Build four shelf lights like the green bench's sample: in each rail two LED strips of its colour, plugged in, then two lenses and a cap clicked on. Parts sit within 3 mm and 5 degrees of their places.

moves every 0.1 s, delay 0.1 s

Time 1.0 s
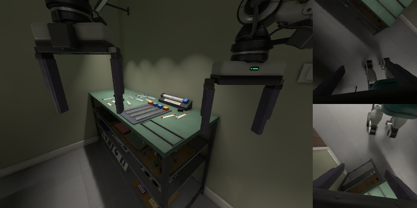C519 R553543311500600500400500500128e601490255 L465527307500600500600500500128e423481249 E501519

hold
R500503500 L500503500
R500510500e500509500 L500510500e500509500
R500518500e500518500 L500518500e500518500
R500523500e500522500 L500523500e500522500
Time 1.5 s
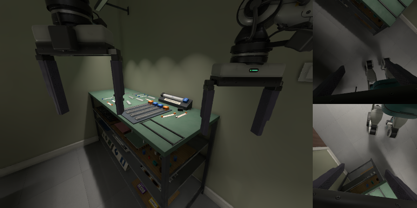C519 R553544311500600500400500500128e601489255 L465528307500600500600500500128e422480249 E501519

R500523500e501522500 L500523500e499522500
R500520500e500521500 L500520500e500521500
R500514500e498518500 L500514500e502518500
hold
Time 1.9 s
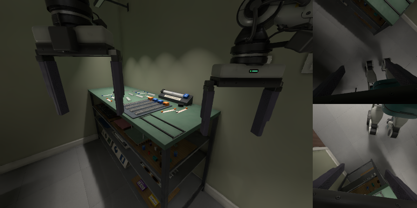C519 R553544311500600500400500500128e601489255 L465528307500600500600500500128e422480249 E501519

hold
R500500500
hold
hold
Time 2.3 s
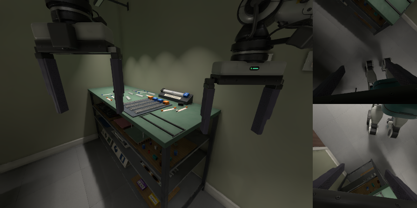C519 R553543311500600500400500500128e601490255 L465527307500600500600500500128e423481249 E501519

R500500500
R500497500 L500498500
R500493500e500493500 L500493500e500493500
R500488500e500486500 L500488500e500486500
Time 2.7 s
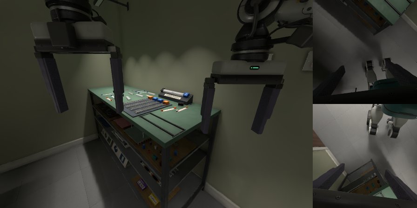C519 R553542311500600500400500500128e601490255 L465526307500600500600500500128e423481249 E501519

R500483500e500482500 L500483500e499482500
R500480500e500480500 L500479500e500481500
R500476500e499479500 L500475500e501479501
R500474500e499478500 L500475500e502479501
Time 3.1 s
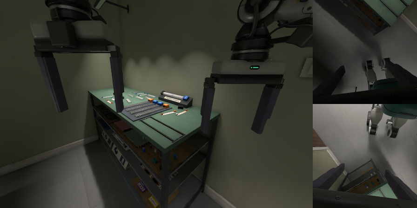C519 R553542311500600500400500500128e601491255 L465526307500600500600500500128e423482249 E501519

R500477500e499479500 L500479500e501479500
R500480500e500480500 L500481500e500480500
R500481500e500480500 L500480500e500480500
R500480500e500480500 L500479500e500480500
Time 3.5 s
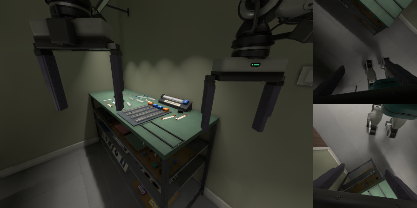C519 R553541311500600500400500500128e600491255 L465525307500600500600500500128e423482249 E501519

R500481500e500480500 L500480500e500480500
R500480500e500480500 L500480500e500480500
R500480500e500480500 L500481500e500480500
R500481500e500480500 L500482500e499480500
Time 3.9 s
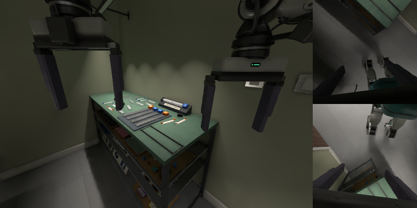C519 R553541311500600500400500500128e600491255 L465525307500600500600500500128e423482249 E501519

R500481500e500480500 L500480500e499480500
R500481500e501480500 L500480500e500480500
R500480500e500480501 L500480500e500480500
R500479500e500480501 L500480500e500480500
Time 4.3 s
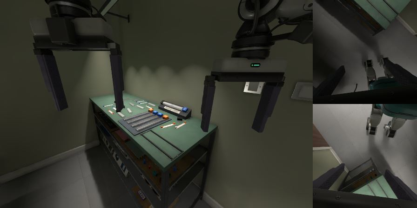C519 R553541311500600500400500500128e601491255 L465525307500600500600500500128e423482249 E501519

R500479500e500480500 L500480500e500480500
R500481500e500480500 L500481500e500480500
R500480500e500480500 L500480500e500480500
R500480500e500480500 L500480500e500480500
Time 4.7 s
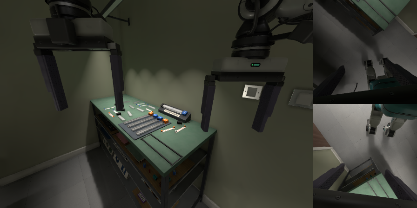C519 R553541311500600500400500500128e601491255 L465525307500600500600500500128e423482249 E501519

R500481500e500480500 L500481500e500480500
R500481500e500480500 L500481500e500480500
R500481500e500480500 L500481500e500480500
R500483500e501481500 L500483500e499480500
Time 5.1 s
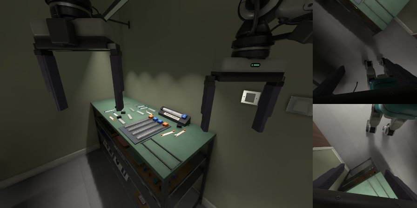C519 R553541311500600500400500500128e601491255 L465525307500600500600500500128e423482249 E501519

R500488500e502483500 L500488500e497482499
R500493500e501489500 L500493500e498489500
hold
hold
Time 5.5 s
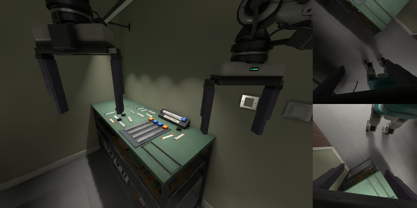C519 R553543311500600500400500500128e601490255 L465527307500600500600500500128e423481249 E501519

hold
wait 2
B501500501
B504500508
B509500520
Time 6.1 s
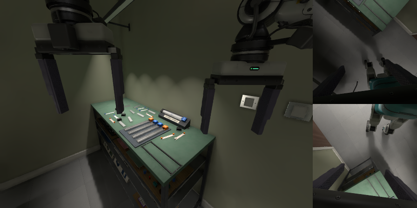C519 R553543311500600500400500500128e601490255 L465527307500600500600500500128e423481249 E501519

L499500501 B514500534
R498501502 B520501545
B524502555
L498500501 B528502563
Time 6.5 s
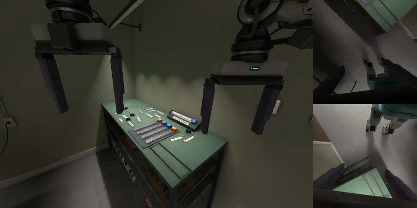C519 R553543311500600500400500500128e601490255 L465527307500600500600500500128e422481249 E501518

L498500500 B530502569
B532502573
B533502575
B533502575
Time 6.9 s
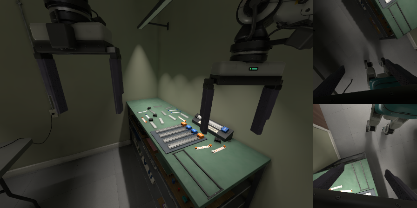C519 R553543311500600500400500500128e601490255 L464527307500600500600500500128e422481248 E501519

B531502572
R499499500 B529502567
B526502560
B522501551
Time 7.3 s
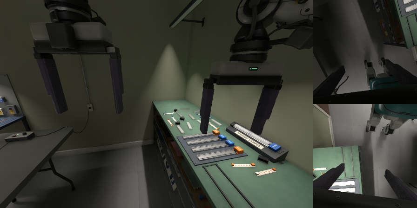C519 R553543311500600499400500500128e601490255 L464527307500600500600500500128e422481248 E501519

R501500499 B518501541
B513500530
L501499499 B507500517
R502499499 L502499499 B503500505
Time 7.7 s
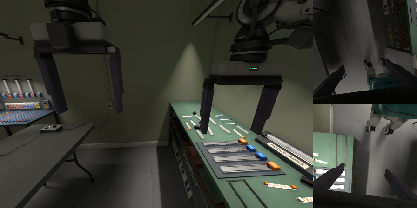C519 R553543311500600499400500500128e601490255 L464527307500600500600500500128e422481248 E501519

B504500500
L501500500 B509500499
B515500500
B520500500
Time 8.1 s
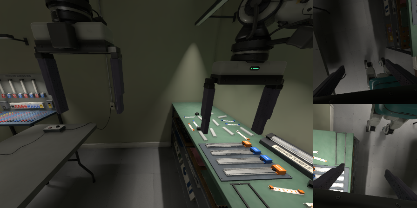C519 R553542311500600500400500500128e601490256 L465527307500600500600500500128e422481249 E501518

B526500500
B531500500
R500501501 B536500500
B541500500
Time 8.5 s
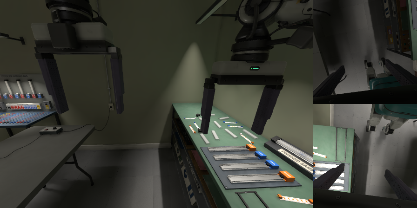C519 R553543311500600500400500500128e601490255 L465527307500600500600500500128e422481249 E501518

B545500500
B549500500
B553500500
B557500500
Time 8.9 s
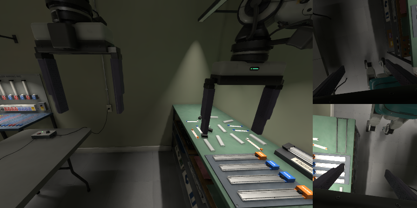C519 R553543311500600500400500500128e601490255 L465527307500600500600500500128e422481249 E501518

B560500499
B563500499
B565500500
B568500500
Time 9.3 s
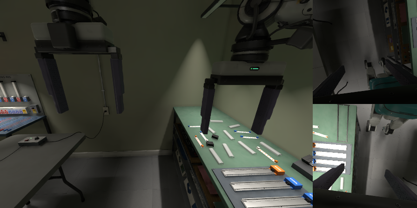C519 R553543311500600500400500500128e601490255 L465527307500600500600500500128e423481249 E501519

B570500500
B571500500
B572500500
B573500499
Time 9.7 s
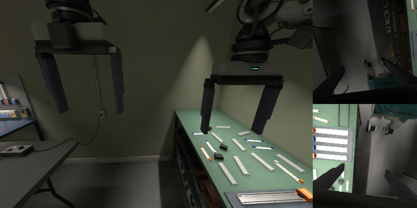C519 R553543311500600500400500500128e601490255 L465527307500600500600500500128e423481249 E501519

B573500499
B573500500
B573500500
B572500500
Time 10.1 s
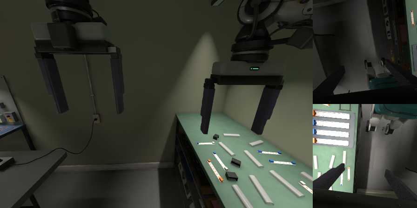C519 R553543311500600500400500500128e601490255 L465527307500600500600500500128e422481249 E501519

B570500500
B569500500
B567500500
B564500500
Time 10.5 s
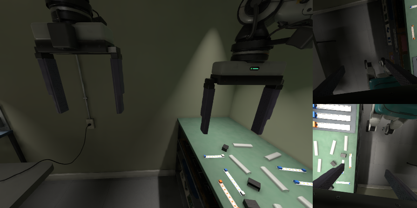C519 R553543311500600500400500500128e601490255 L465527307500600500600500500128e423481249 E501519

B561500499
B558500499
B554500500
B550500500
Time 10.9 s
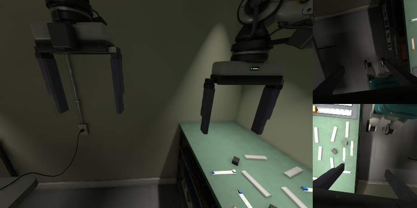C519 R553543311500600500400500500128e601490255 L465527307500600500600500500128e423481249 E501519

B546500500
B542500500
B537500500
B532500500
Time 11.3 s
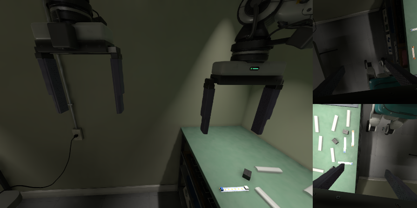C519 R553543311500600500400500500128e601490255 L465527307500600500600500500128e423481249 E501519

B527500500
B522500500
B517500500
B512500500
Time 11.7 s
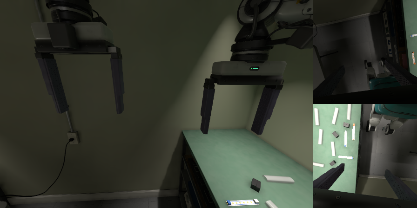C519 R553543311500600500400500500128e601490255 L465527307500600500600500500128e423481248 E501519

B506500500
B501500498
B500500492
B500500485
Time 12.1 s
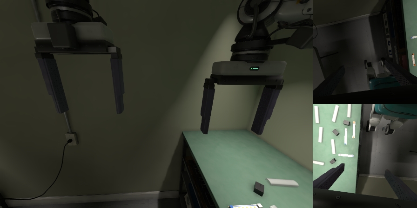C519 R553543311500600500400500500128e601490255 L465527307500600500600500500128e423481248 E501519

B500500476
B500500468
R501500499 L501500500 B500500461
B500500454
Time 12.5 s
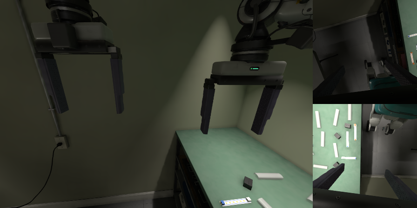C519 R553543311500600500400500500128e601490255 L465527307500600500600500500128e423481249 E501519

B500500447
L501500500 B501500441
B501500436
R501500500 B500500432
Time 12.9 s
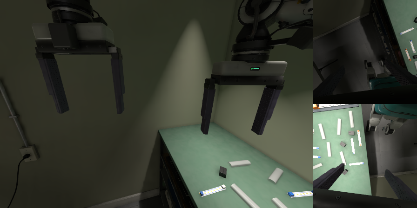C519 R553543311500600500400500500128e601490255 L465527307500600500600500500128e423481249 E501519

B500500427
B500500424
B500500421
B500500419
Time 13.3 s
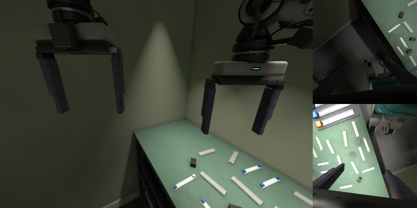C519 R553543311500600500400500500128e601490255 L465527307500600500600500500128e423481249 E501519

B500500418
B500500419
B500500420
L500500500 B500500421
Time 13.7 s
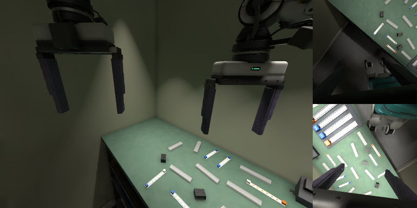C519 R553543311500600500400500500128e601490255 L465527307500600500600500500128e423481249 E501519

B500500423
B500500426
B500500430
B500500434
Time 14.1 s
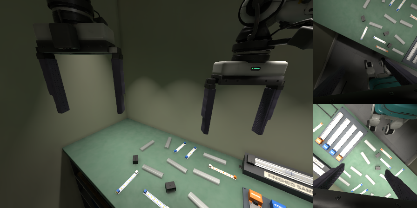C519 R553543311500600500400500500128e601490255 L465527307500600500600500500128e423481249 E501519

B500500440
B500500446
B500500452
R499500500 L499500500 B500500459
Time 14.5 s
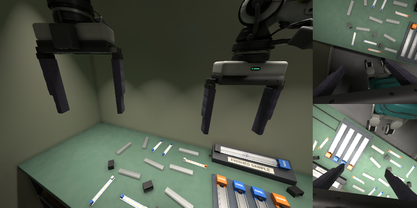C519 R553543311500600500400500500128e601490255 L465527307500600500600500500128e423481249 E501519

B500500467
B500500474
B500500482
R499500500 L499500499 B500500490
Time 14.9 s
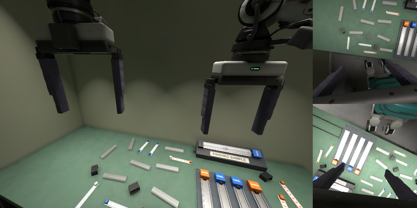C519 R553543311500600500400500500128e601490255 L465527307500600500600500500128e423481249 E501519

hold
L499500500
hold
hold
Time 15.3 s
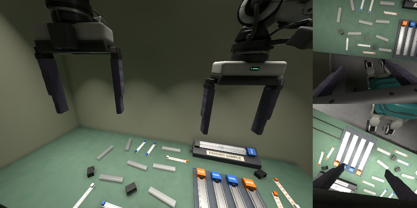C519 R553543311500600500400500500128e601490255 L465527307500600500600500500128e423481249 E501519

hold
E500507
E499529
E498560
E498586
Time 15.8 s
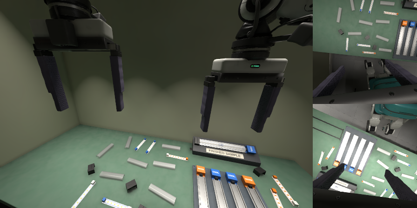C521 R553542311500600500400500500128e601489255 L465526307500600500600500500128e422480249 E501521

E498593
E498578
E499548
hold
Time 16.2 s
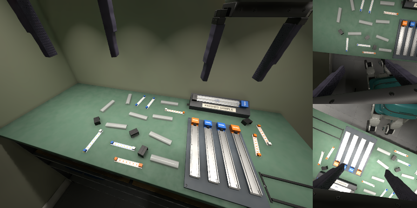C542 R552532313500600500400500499128e601479258 L464516309500600500600500501128e422470251 E500541

hold
hold
hold
hold
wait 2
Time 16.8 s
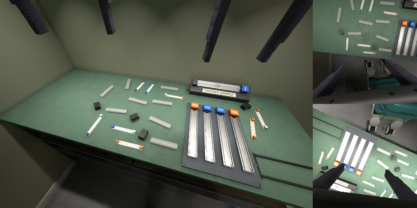C547 R552530314500600500400500499128e601477259 L464514310500600500600500501128e422468252 E500546

L499502500499501500500
L498507500498502499500
L496514500497503498500e488509508
L494520500496505497500e482514513
L492525500495507496500e478518515
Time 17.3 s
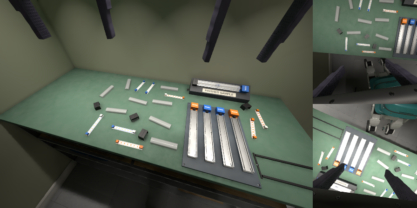C547 R552530314500600500400500499128e601477259 L463517310501600497600499498128e420470253 E500546

L490530498494509496500e474522517
L489534497493509495500e470528517
L487538496494510493500e467534516
L485540494495510492500e464540513
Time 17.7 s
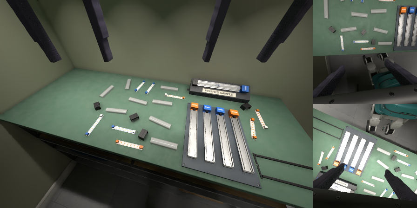C547 R552530314500600500400500499128e601477259 L459530309507599488599491486128e408480260 E500546

L484541492496509492500e463544509
L482542490497509491500e463547503
L480543489499508491500e463550496
L477543487500506492500e464551488
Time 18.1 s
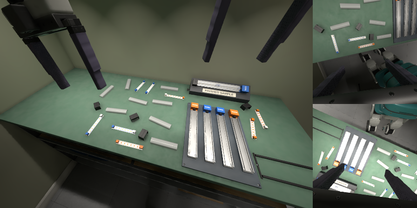C547 R552530314500600500400500499128e601477259 L452548306517597480594478473128e392499264 E500546

L475541485502504493500e466549480
L473539484504502495500e469545472
L471537482505501497500e473539465
L468534480505499499500e477535460
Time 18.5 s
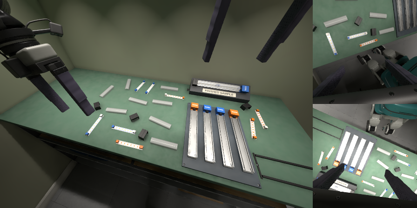C547 R552530314500600500400500499128e601477259 L441567300526595482589469466128e377520255 E500546

L467530479505498501500e482527458
L466527478505498504500e485519456
L466523478505498506500e489512456
L467519477505498508500
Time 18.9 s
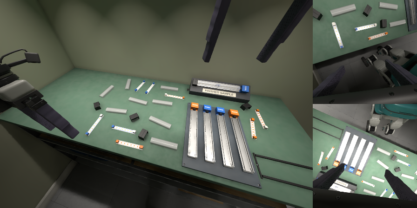C547 R552530314500600500400500499128e601478259 L427580290525596491590473465128e369532236 E500546

L469515477504498509500
Re500500501 L471511479503498510500e499497466
L474508481502499510500e501493471
L478505483501500509500e502491476
